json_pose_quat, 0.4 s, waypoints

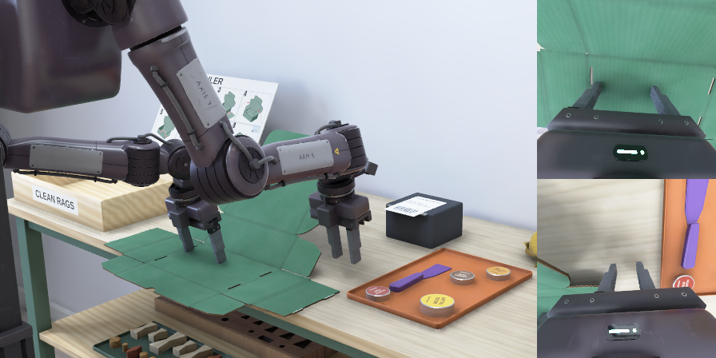R 522 -225 42, 17 0 -98, -1 -100 0, 35. L 406 50 17, 24 -1 -97, -2 -100 0, 90. Base. Camera -669 -1229 631, 68 68 -27, 70 -71 -4
{"right": {"position": [0.522, -0.225, 0.042], "rotation": [0.001, 0.996, -0.007, 0.087], "gripper": 0.035}, "left": {"position": [0.406, 0.050, 0.017], "rotation": [0.001, 0.993, -0.010, 0.121], "gripper": 0.090}, "base": [0.000, 0.000, 0.000]}

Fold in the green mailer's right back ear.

{"right": {"position": [0.512, -0.208, 0.039], "rotation": [0.000, 0.997, -0.008, 0.073], "gripper": 0.047}, "left": {"position": [0.406, 0.052, 0.004], "rotation": [0.000, 0.993, -0.010, 0.121]}}
